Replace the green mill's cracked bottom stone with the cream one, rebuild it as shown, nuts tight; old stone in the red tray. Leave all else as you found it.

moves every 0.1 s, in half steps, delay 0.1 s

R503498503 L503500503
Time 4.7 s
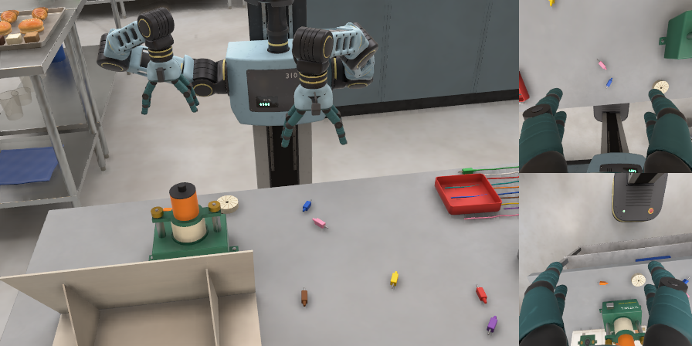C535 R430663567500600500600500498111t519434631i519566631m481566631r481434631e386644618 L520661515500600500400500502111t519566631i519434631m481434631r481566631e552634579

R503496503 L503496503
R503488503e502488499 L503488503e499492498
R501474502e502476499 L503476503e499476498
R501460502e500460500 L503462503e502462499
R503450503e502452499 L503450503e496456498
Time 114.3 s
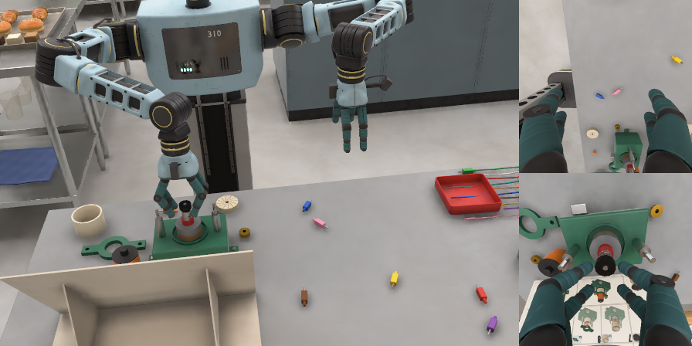C535 R447681480500598483600500500030t519477631i519523631m481524631r481476631e381612527 L541662520500600500508500400111t519566631i519434631m481434631r481566631e577613588

R498498501499496498500t500506498i500490497m500490497r500510497
R498498501499494498500t500499500i500495500m500495500r500504500
R500500503500492500500i500501501r500503501
R498500504500492500500m500498502r500501502
R498500504500490500500i500501500m500497501r500503501
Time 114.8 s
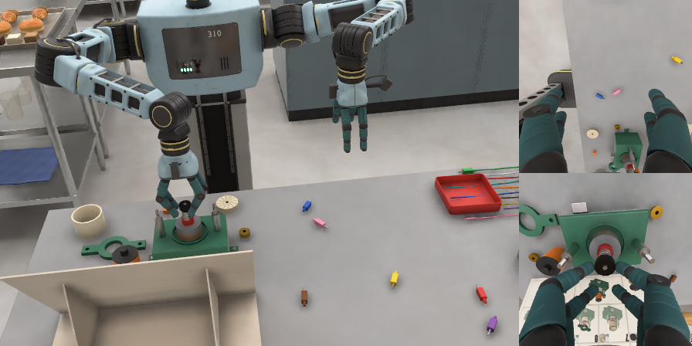C535 R447681480501598482600500504026t519478631i519521631m481517631r481482631e381612528 L542662520500600500508500400111t519566631i519434631m481434631r481566631e577613588

R498498501500486500500t500503500i500493498m500495499r500505499
R501498502500476500500t500510497i500482494m500487494r500514494
R505498503500450500500t500515495i500474490m500480490r500520490
R508498506500418500500t500515494i500474488m500482490r500518490
R511498509500388500500t500515494i500474488m500487493r500513493
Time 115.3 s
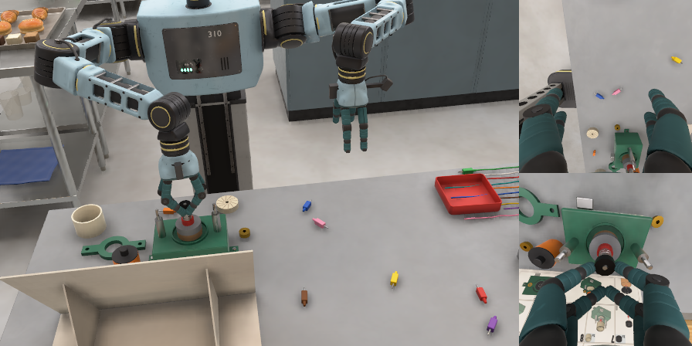C535 R448681480504598483597500525021t519480630i519518631m481505627r481494627e380612527 L542662520500600500508500400111t519566631i519434631m481434631r481566631e577613588

R510498515500368500500t500515495
R507498518500358500500
R505498522500352500500
R501498520500352500500
R497498521500352500500
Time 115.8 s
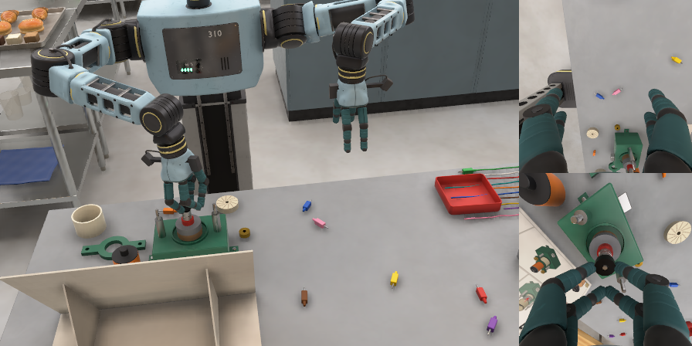C535 R451681484517599497520500598021t519481630i519518631m481505627r481494627e377618527 L542662520500600500508500400111t519566631i519434631m481434631r481566631e577613588

R491498521500352500500
R487498519500352500500
R485498516500352500500
R482498513499352498500
R479498510499352498500e532498494
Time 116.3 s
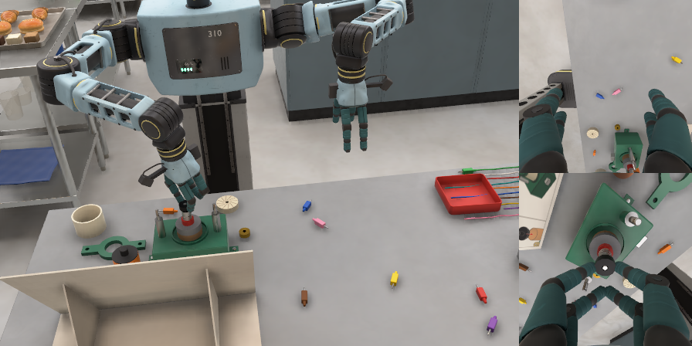C535 R450681489512598513429500570021t518481630i519518631m481505627r481494627e380622526 L542662521500600500508500400111t519566631i519434631m481434631r481566631e577613588

R477498504500352500500e533496496
R477498501498352501500
R478498495498352501500
R479498491500352500500
R481498487500352500500
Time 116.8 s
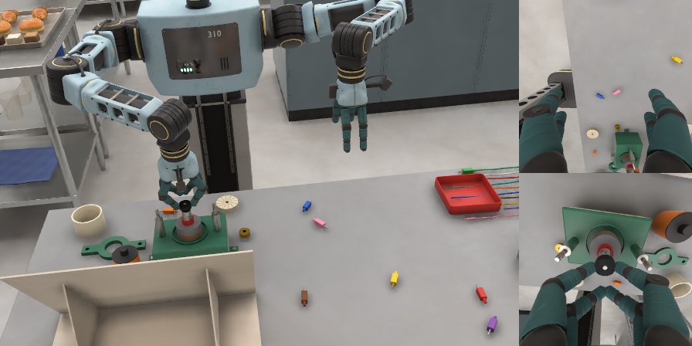C535 R445681490494598516405500468021t518481630i519518631m481505627r481494627e385622525 L541662520500600500508500400111t519566631i519434631m481434631r481566631e577613588

R484498485500352500500
R489498483497352500500
R494498481497352500500
R499498480498354501500
R501498483498364501500
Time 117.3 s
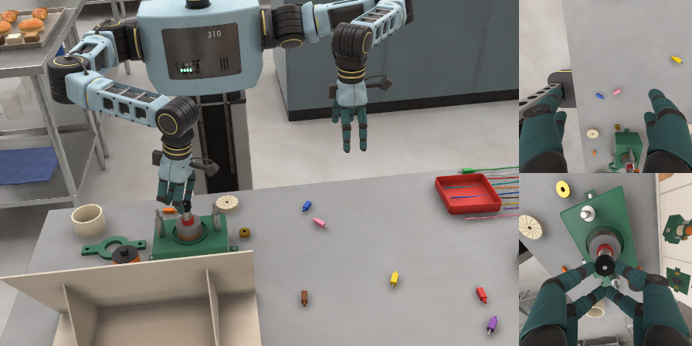C535 R442681486483599502487500401021t518481630i519518631m481505627r481494627e386621525 L541662520500600500508500400111t519566631i519434631m481434631r481566631e577613588

R504498486500382500500
R505498493500422500500
R503498497500460500500
hold
hold
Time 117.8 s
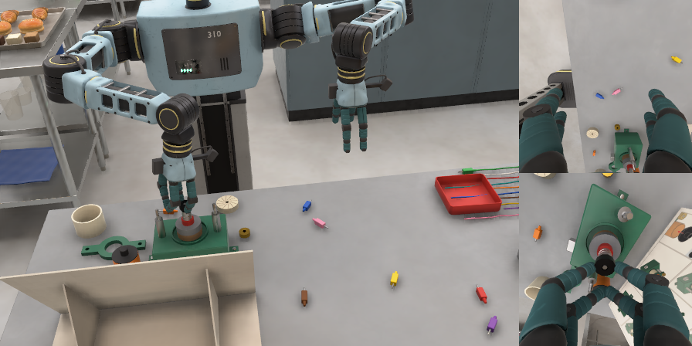C535 R442681482485598491550500413021t519481630i519518631m481505627r481494627e384621526 L541662520500600500508500400111t519566631i519434631m481434631r481566631e577613588

hold
R501498504500506500500t500511496i500480492m500490495r500509496
R500498506500518500500t500504499i500493498m500497499r500503499
R498498510500552500500t500499500i500501500m500501500r500499500
R497498515500588500500t500497500i500503500m500503500r500497500e517496499
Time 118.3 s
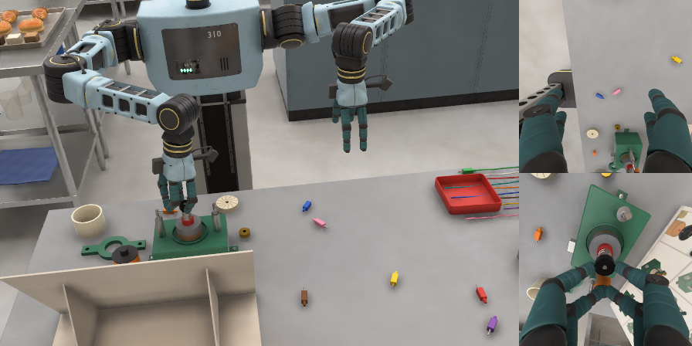C535 R442681483484598492545500411023t518480630i519519631m481506627r481493627e385621526 L541662520500600500508500400111t519566631i519434631m481434631r481566631e577613588

R497500518500620500500t500496500i500505500m500505500r500495500
R498500520500636500500t500495500i500505499m500512502r500488502
R501498520500644500500t500498501m500513503r500487503
R507498520500646500500m500512503r500489503
R508500519500646500500t500501500r500493502
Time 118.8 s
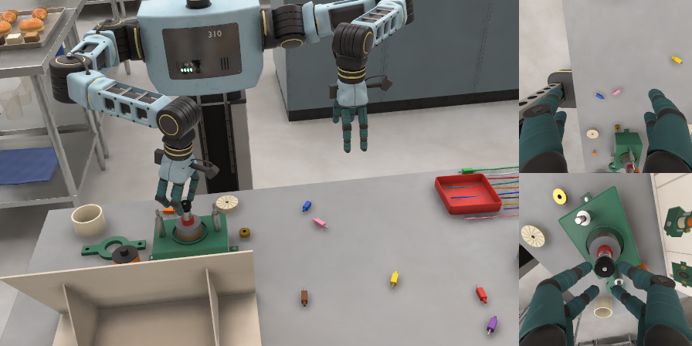C535 R443681487485598508455500411033t518475631i519525631m481518629r481481629e387621525 L542662520500600500508500400111t519566631i519434631m481434631r481566631e577613588

R511500517500646500500i500500501
R515498511500648500500m500503501
R516498507500648500500
R518500503500648500500m500501500r500499500
R517500499500646500500e477494504
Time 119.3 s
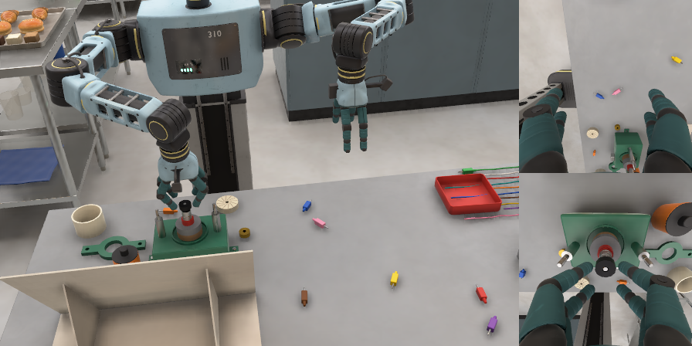C535 R447681489502599517401500512033t518476631i519525632m481524631r481476631e384623525 L542662520500600500508500400111t519566631i519434631m481434631r481566631e577613588

R516498494500646500500
R513498491500646500500
R511498488499646498500
R505498485500648497500
R503498482500648497500
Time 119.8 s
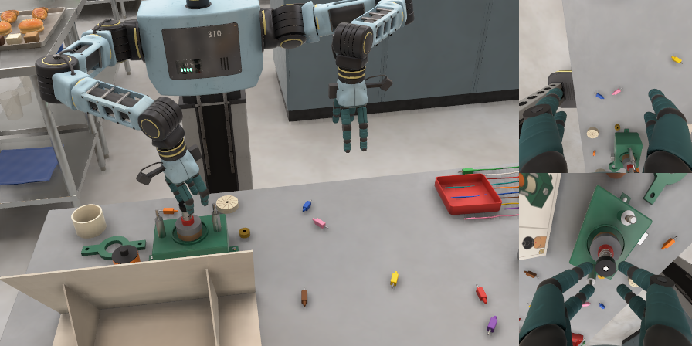C535 R451681487516599505466500594033t518476631i519525632m481524631r481476631e378620527 L542662520500600500508500400111t519566631i519434631m481434631r481566631e577613588

R497498481502648499500
R496498483500646500500
R491500484500646500500e505470503
R486498486500646500500e510472502
R482498489499646498500e514474501
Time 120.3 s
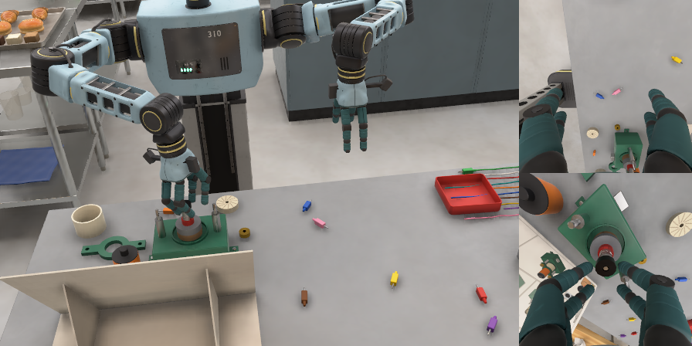C535 R450681482513599489560500580033t518476631i519525632m481524631r481476631e377617527 L542662520500600500508500400111t519566631i519434631m481434631r481566631e577613588

R481498493499640498500e518480500
R483498496499626498500e523482499
R487500500500586500500
hold
hold
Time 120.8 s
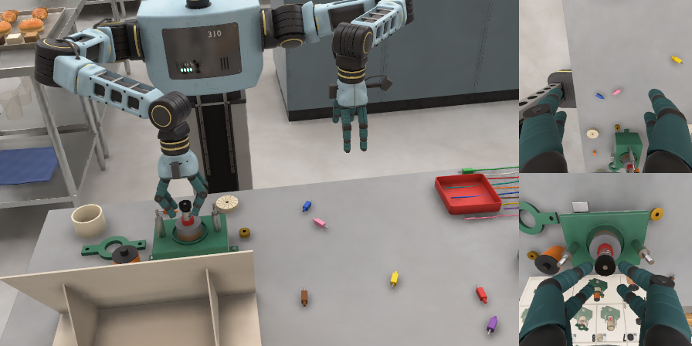C535 R447681481500598482600500503033t518476631i519525632m481524631r481476631e381612528 L542662520500600500508500400111t519566631i519434631m481434631r481566631e577613588

hold
hold
R498498501500498500500t500505500i500494499m500494500r500506500
R498498501500496500500t500510500m500490500r500510500
R498498501500494500500t500507500i500494499m500495500r500505500
R498498501500492497500t500499500i500495500m500495500r500505500
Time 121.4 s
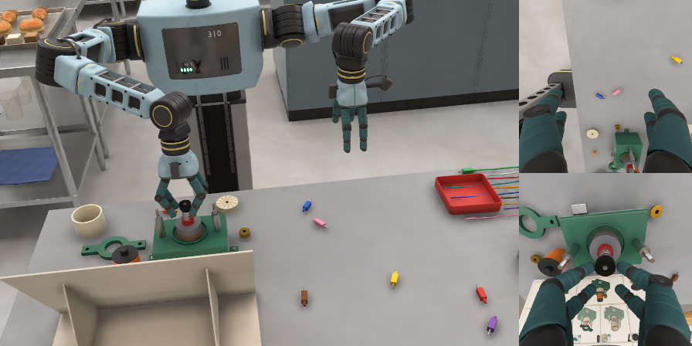C535 R447681480500598483600501502023t518481631i519521631m481518631r481482631e381612527 L542662520500600500508500400111t519566631i519434631m481434631r481566631e577613588

R500500503500492497500t500503499i500496499m500496499r500504499
R500500503500490500500t500510496i500487495m500487495r500512495
R500500503500486500500t500517494i500479491m500480491r500520491
R503498503500478500500t500517493i500477490m500481491r500519491
R505498503500450500500t500517494i500477490
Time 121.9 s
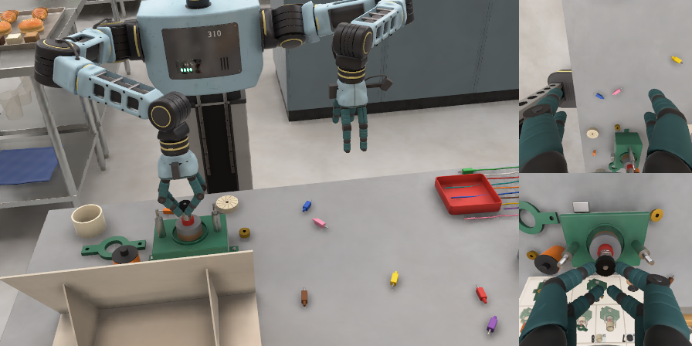C535 R447681480501598483600500508020t518482631i519518631m481506627r481493627e380612527 L542662520500600500508500400111t519566631i519434631m481434631r481566631e577613588

R510498505500418500500
R513498510500388500500
R512498514499368498500
R511498517499358498500
R508498519500354500500
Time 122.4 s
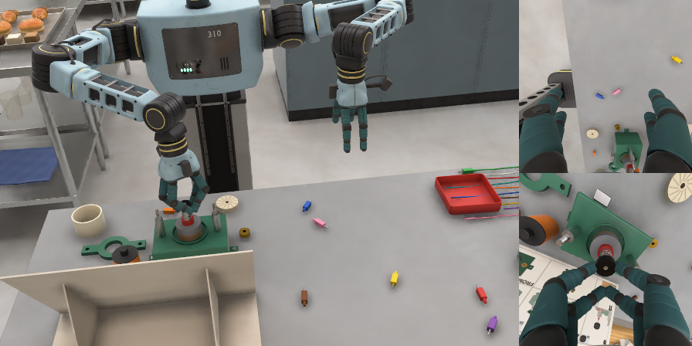C535 R449681482511599487576500565020t518483631i519519631m481505627r481494627e378615527 L541662520500600500508500400111t519566631i519434631m481434631r481566631e577613588

R503498521500354500500
R498498523499354498500
R495498522499352498500
R490498522499352498500
R487498519500352500500e527508495
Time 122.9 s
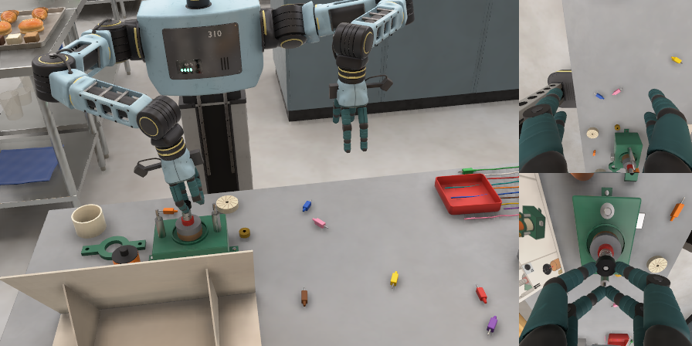C535 R451681486517598504476500597020t518483631i519519631m481505627r481494627e378621527 L542662520500600500508500400111t519566631i519434631m481434631r481566631e577613588

R482498516500352500500e532504494
R479498512498354501500
R478498508499354498500
R477498504499354498500
R477498498500352500500
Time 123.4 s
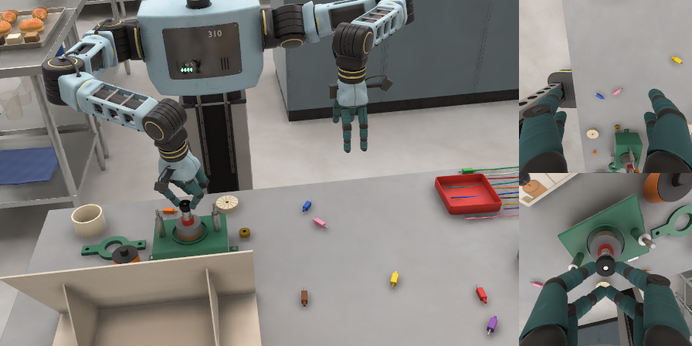C535 R447681490502598517401500511020t518483631i519519631m481505627r481494627e384622525 L542662520500600500508500400111t519566631i519434631m481434631r481566631e577613588

R479498494498352501500
R481498490498352501500
R483498486498354501500
R487498485500354500500
R490496482500354500500
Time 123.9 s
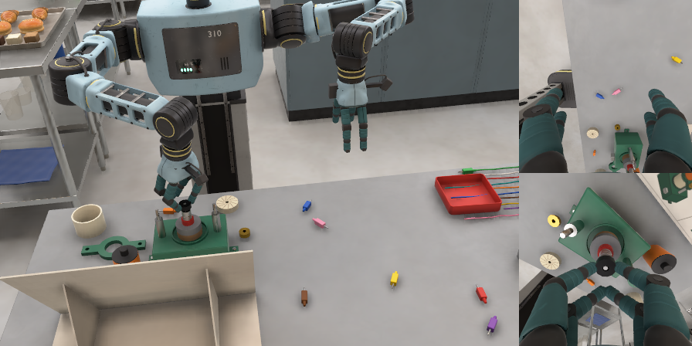C535 R443680488485598509446500416020t518483631i519519631m481505627r481494627e387622525 L541662520500600500508500400111t519566631i519434631m481434631r481566631e577613588

R496496480500354500500
R500496482499364498500e488488502
R503496485499384498500
R502496490500424500500
R502498496500462500500
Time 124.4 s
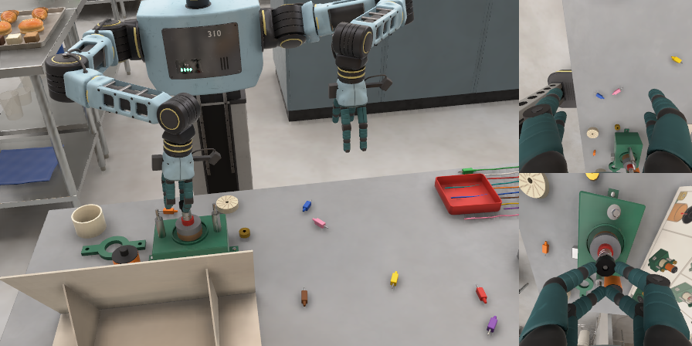C535 R442680483485599493541500409020t518483631i519519631m481505627r481494627e385620526 L541662520500600500508500400111t519566631i519434631m481434631r481566631e577613588

R500498500
hold
hold
R498488501
R498478501
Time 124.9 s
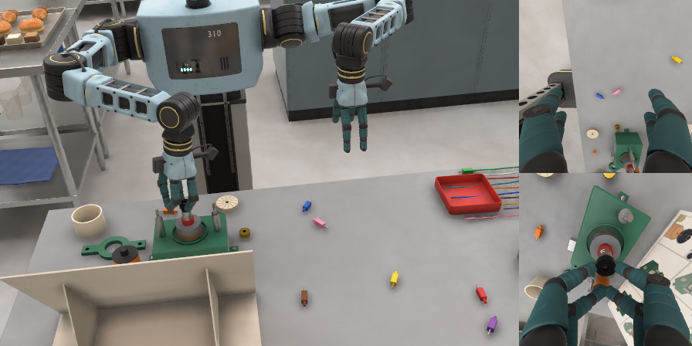C535 R443680483485599492551500414020t518483631i519519631m481505627r481494627e384620526 L541662520500600500508500400111t519566631i519434631m481434631r481566631e577613588

R498468501
R494464505500506500500
R471468525500532500500
R442480546500564500500
R411504571500600500500
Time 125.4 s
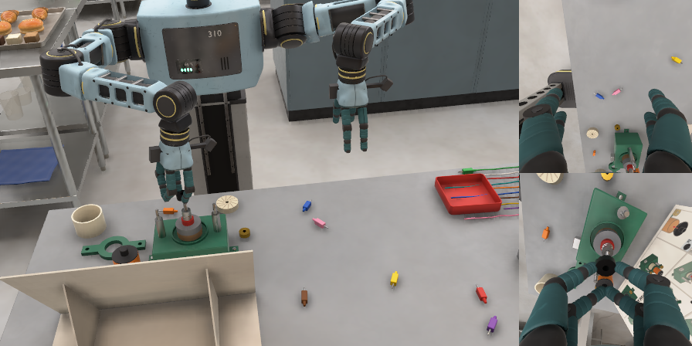C535 R441674485484598493542500409020t518483631i519519631m481505627r481494627e383617526 L542662520500600500508500400111t519566631i519434631m481434631r481566631e577613588

R395528587500622500500
R389550595502634499500
R394564595503634500500e394526545
R403578590503628500500e398532553
R411588584503620500500e407534558
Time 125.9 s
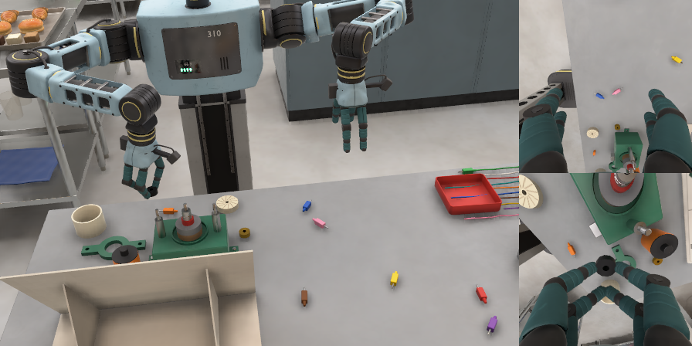C535 R419682503485599507454499411019t518483631i519519631m481505627r481494627e361620533 L541662520500600500508500400111t519566631i519434631m481434631r481566631e577613588

R422602574503608500500
R434612564503594500500
R452616546503570500500
R468614530503546500500
R483592517500524500500
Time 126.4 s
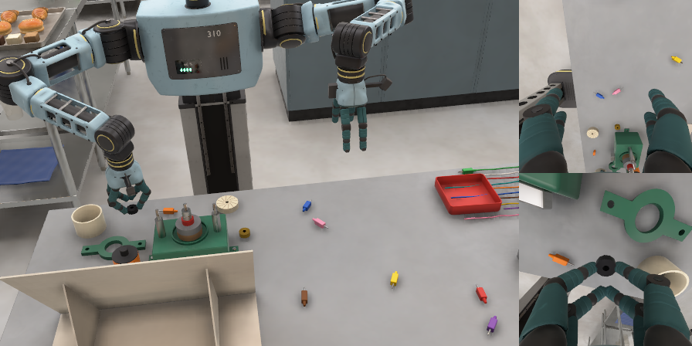C535 R405705517494599516407500463019t518483631i519519631m481505627r481494627e345629544 L541662520500600500508500400111t519566631i519434631m481434631r481566631e577613588

R492564509
R498532504
hold
hold
hold
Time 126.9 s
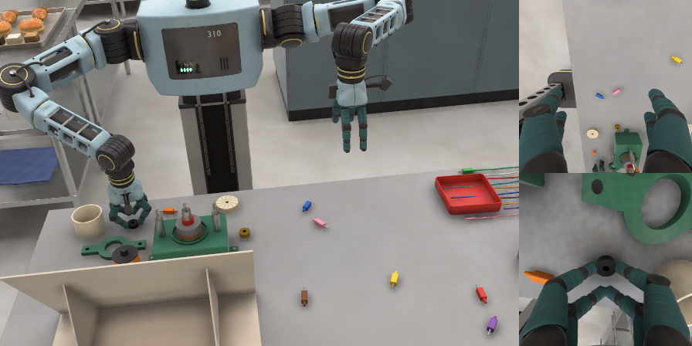C535 R404716518495599516405500470020t518483631i519519631m481506627r481494627e345634545 L541662520500600500508500400111t519566631i519434631m481434631r481566631e577613588

hold
Rt500508497i500487495m500494497r500506497
Rt500501500i500501500m500499500r500499500
Rt500498500i500502500m500502500r500498500
Rt500496500i500504500m500504500r500496500
Rt500489500i500510500m500515502r500486502
Rt500480500i500520500m500527503r500474503
Rt500485500i500514500m500525503r500476503
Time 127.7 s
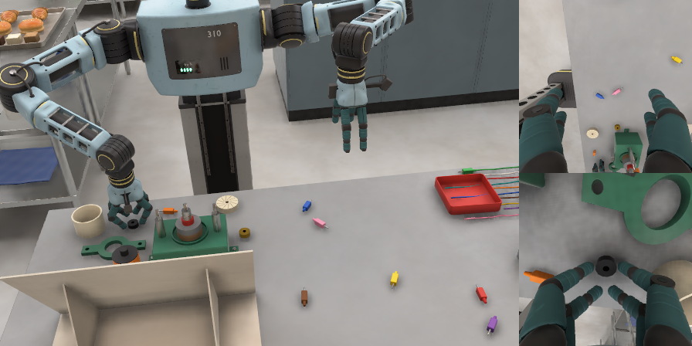C535 R404716518495599516405500469043t518470631i519530631m481519629r481480629e345634545 L541662520500600500508500400111t519566631i519434631m481434631r481566631e577613588

Rm500518502r500483502
Rr500491501
hold
Rm500502500
Rr500498500
R500492503
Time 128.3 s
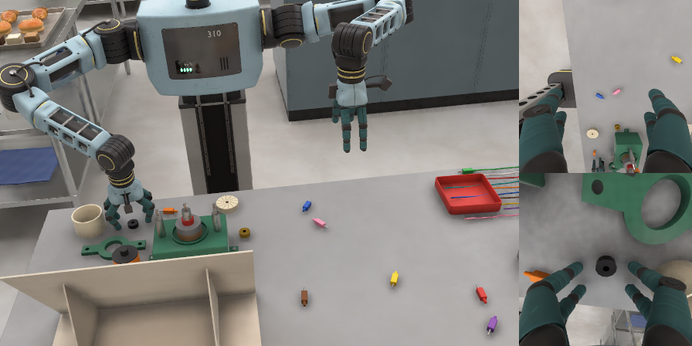C535 R404716518495599516405500469059t518462631i519538631m481537631r481463631e345634545 L541662520500600500508500400111t519566631i519434631m481434631r481566631e577613588

R500480503r500499500
R503452497500506500500
R510416494499514498500
R526390481497534500500e500458494
R545380467496556498500
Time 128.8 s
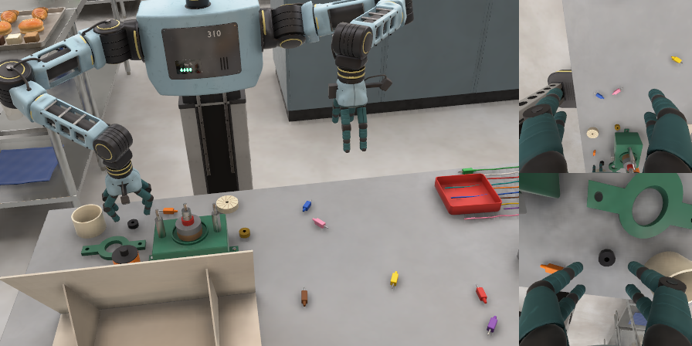C535 R405704517497599515403500477059t518462631i519538631m481537631r481462631e344629546 L541662520500600500508500400111t519566631i519434631m481434631r481566631e577613588

R564384451494578500500
R580394440493596501500
R592408432491612502500
R601422427490622503500
R608436424490628506500e598462443
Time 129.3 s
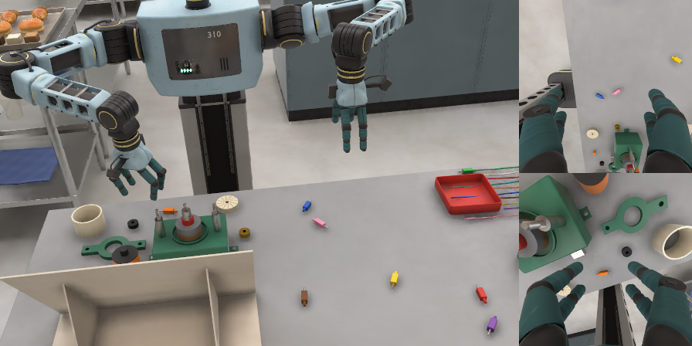C535 R420683505504599510408499539059t518462631i519538631m481538631r481462631e351623540 L541662520500600500508500400111t519566631i519434631m481434631r481566631e577613588

R613448420489632509500e615462444
R609468421491628511500e626470451
R598490430492616509500
R574516448492588506500
R541542471495550504500
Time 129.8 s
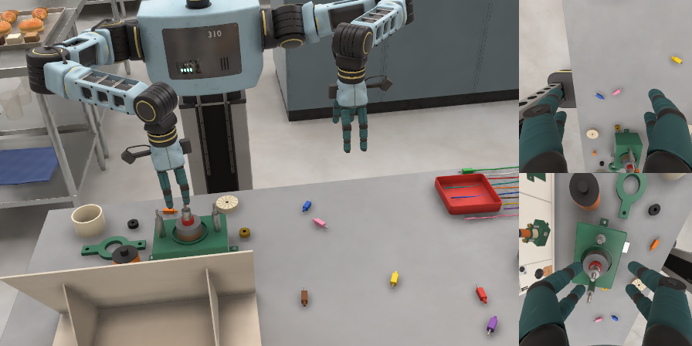C535 R445676487500600501482499598059t518462631i519538631m481538631r481462631e379616527 L542662520500600500508500400111t519566631i519434631m481434631r481566631e577613588

R514560488
R499568498
R497568503
R497566503
R498554501
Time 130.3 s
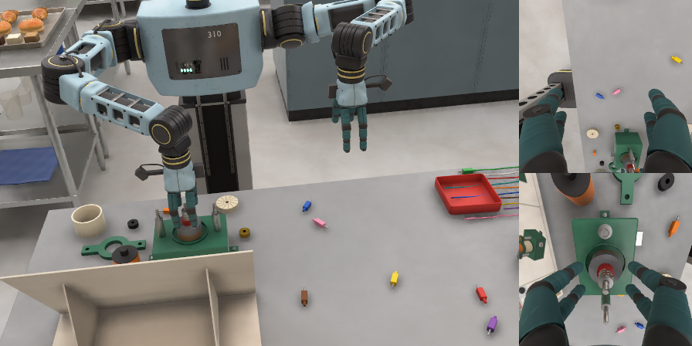C535 R446689485500600501491499600059t518462631i519538631m481538631r481462631e383621526 L541662520500600500508500400111t519566631i519434631m481434631r481566631e577613588

R498538501499500498500
R498520501
R497508503
hold
hold
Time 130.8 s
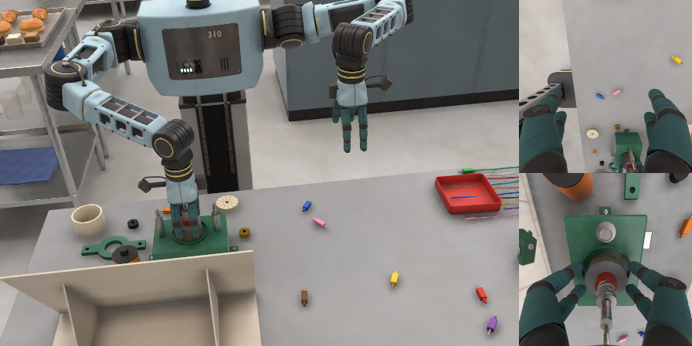C535 R447695485500600500491500600059t518462631i519538631m481538631r481462631e383625526 L542662520500600500508500400111t519566631i519434631m481434631r481566631e577613588

hold
Rt500512500i500488500m500488500r500512500 L496498501t500488500i500512500m500512500r500488500
L493498501
Rt500512500i500488500m500488500r500512500 L489500499t500489500i500511500m500511500r500489500
Rt500502499i500496499m500495499r500504499 L486500499t500489499i500510499m500510499r500489499
Rt500508497i500486496m500486496r500512496 L483500496t500489500i500511500m500511500r500489500
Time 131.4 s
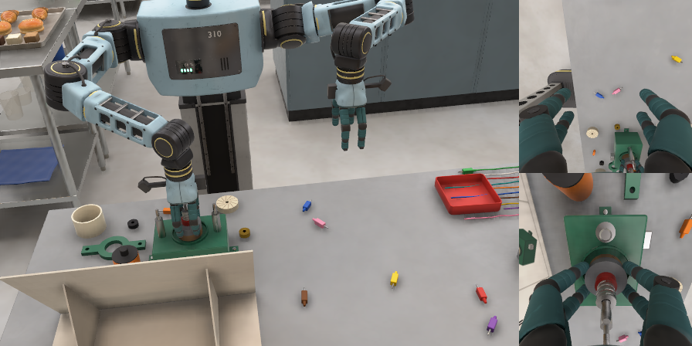C535 R447695485500600500491500600043t518471632i519531632m481530632r481471632e383625526 L541662520500600500508500400090t519553631i519446631m481446631r481554631e577613588

Rt500514495i500477493m500476492r500521493 L480500496t500489500i500511500m500511500r500489500
Rt500516496i500476493m500476492r500523493 L476502494t500495500i500512500m500512500r500489500
L469502492t500495500i500504500m500504500r500496500
L458504488t500496500i500504500m500504500r500496500
R497496503 L447504484t500497500i500504500m500504500r500496500
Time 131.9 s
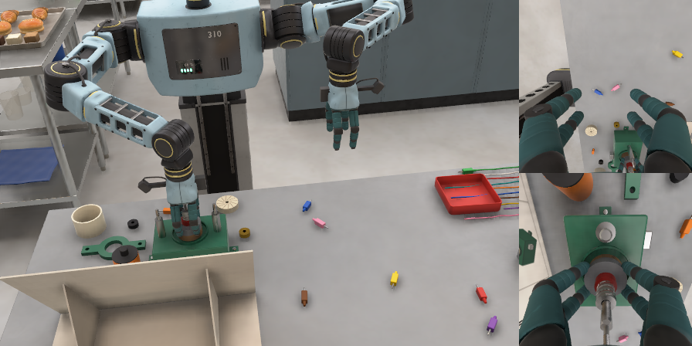C535 R447695485500600500491500600040t519472630i519529631m481528631r481472631e383625526 L536662518500600500508500400064t519540631i519460631m481460631r481540631e575611585

R497486503 L439506481t500492499i500513499m500513499r500487499
R497474503 L434506478t500497500i500505500m500505500r500495500
R498458501 L430508476t500501500i500498500m500498500r500501500e466470445
R498446501 L427508476i500495500m500495500r500505500e461466444
R498438501 L423508474e458474441
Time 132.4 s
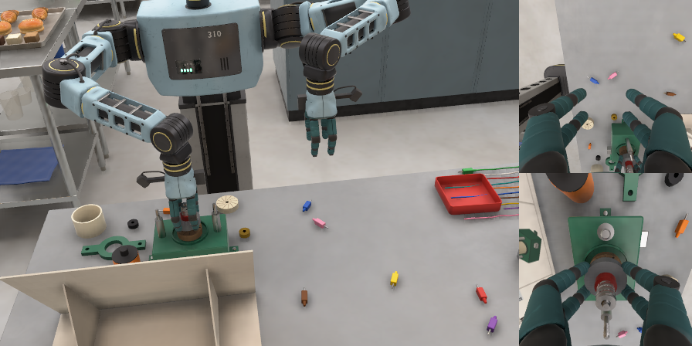C535 R447691485500600500491500600040t519472630i519529631m481528631r481472631e382623526 L523664513500600501508500400054t519536631i519465631m481465631r481534631e570605575

R498436504 L420508474e452476441
R497436503 L417510471e448482439
R494436502 L414510470
R474434504 L412510470
R450434506 L409510470
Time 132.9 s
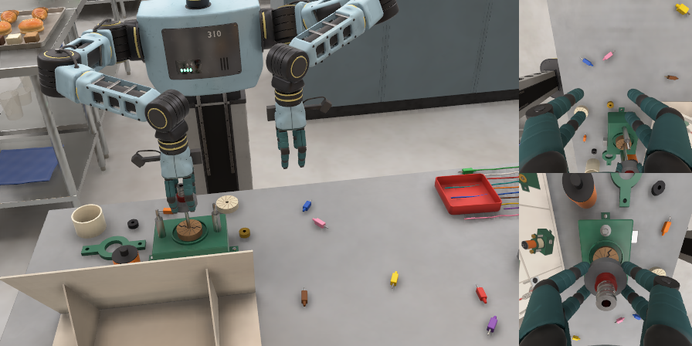C535 R446677485500600500491500600040t519472630i519529631m481528631r481472631e381617526 L505667507501600501508501400058t519537631i519463631m481463631r481537631e559600562

R420444508 L408510468
R400458509 L405510468
R387470509 L402510465498498501500
R383480510 L399512465
R382486509 L398512463
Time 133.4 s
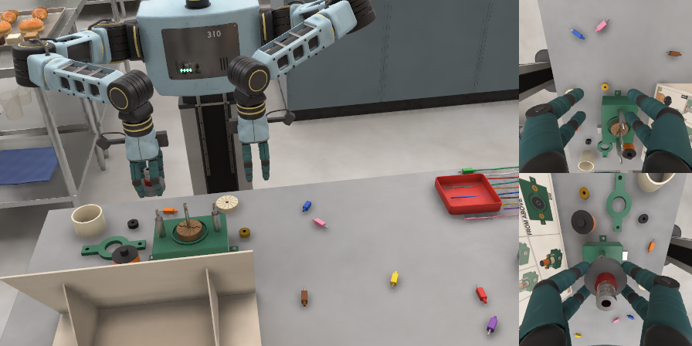C535 R428667486501600499491501600040t519472630i519529631m481528631r481472631e367613531 L485669499500600501509501400058t519537631i519463631m481463631r481537631e544599549

R382490509e422498548 L398512463
R383492510e426504549 L397512462
R381494512e432508550 L397512462
R383496510e438514550 L398512463
R386500511e443510554 L402512465
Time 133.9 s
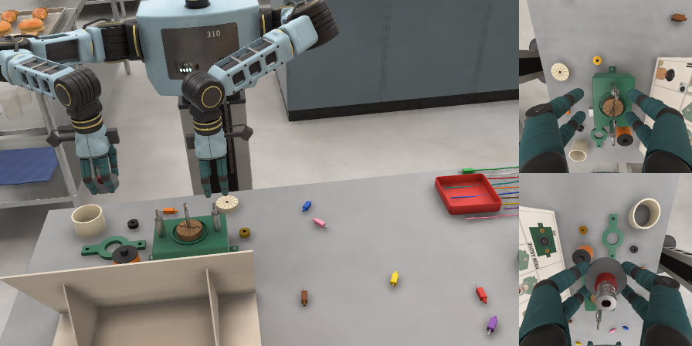C535 R402665488501600500491501600040t519472630i519529631m481528631r481472631e349614542 L462672491501600501509501400058t519537631i519463631m481463631r481537631e523603539

R401500510 L416510469
R421500509 L432508476497500500500
R451498507 L459504485
R475500505 L481502493
L496500498
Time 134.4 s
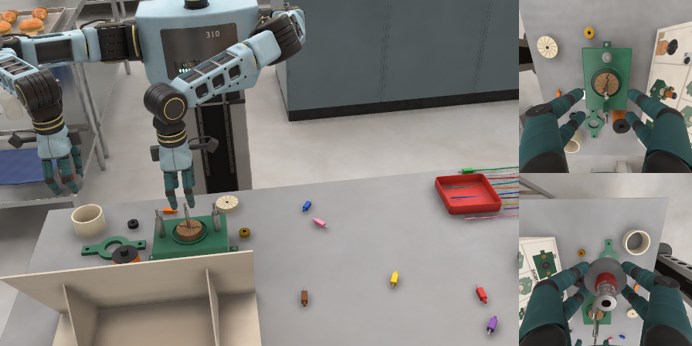C535 R383666489501600500491500600040t519472630i519529631m481528631r481472631e339616552 L446674485501600501509501400058t519537631i519463631m481463631r481537631e502610537

hold
hold
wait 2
R501496502
hold
L507498505
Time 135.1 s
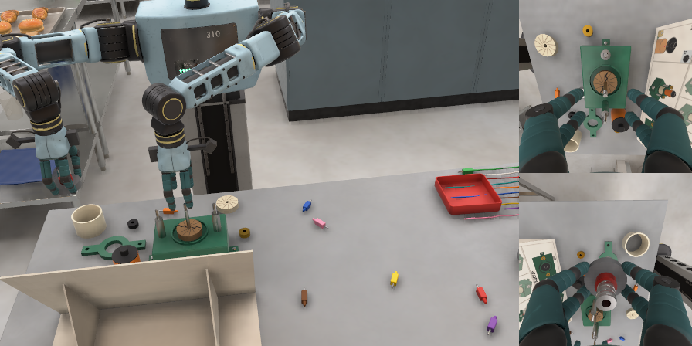C535 R383666489501600500491500600040t519472630i519529631m481528631r481472631e339616552 L446674485501600500509500400058t519537631i519463631m481463631r481537631e501610537

hold
Ri501477493m501477493r501522494
Ri501477493m501477493r501522494
Ri501477493m501477493r501522494
Ri501477493m501477493r501522493
Ri501477493m501477493r501522493 L503506503
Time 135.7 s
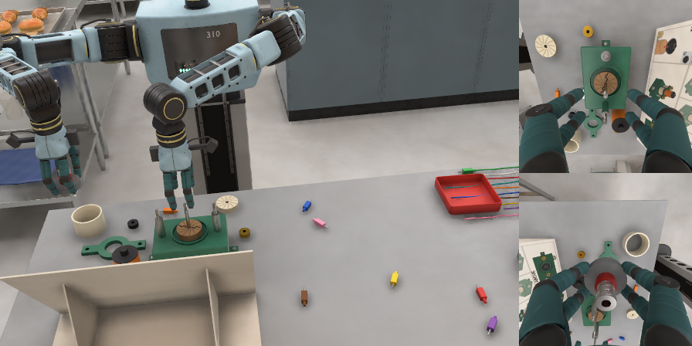C535 R383666489501600500491500600040t519472630i519529631m481528631r481472631e339616552 L446674485501600500509500400058t519537631i519463631m481463631r481537631e502610537

Ri501477493m501477493r501522493 L503520503
Ri501477493m501477493r501522493 L504540505
R503498503i501477493m501477493r501522493 L504560505498502501500
Rt499514497i501477493m501477493r502522493 L503572503
Ri502477493m502477493r502522493 L503580503
